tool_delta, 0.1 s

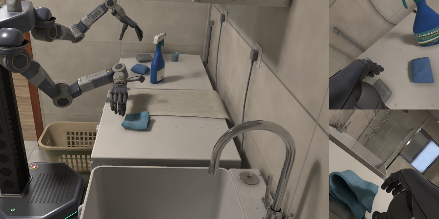R -148 700 1260, 5 82 -57, 7 -57 -82, 50, tips 15 14 125, 21 79 126, 4 79 125, -13 79 122, -27 81 110. L -176 566 1936, 0 100 0, -100 0 -4, 96, tips 15 12 123, 21 -106 124, 4 -106 125, -13 -107 122, -28 -104 102. Camera 744, 2 47 88, 100 -5 0

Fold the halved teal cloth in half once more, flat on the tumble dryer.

R503492473500500500499t500500500i500500500m500500500r500500500l500500500 L500500500500500500500
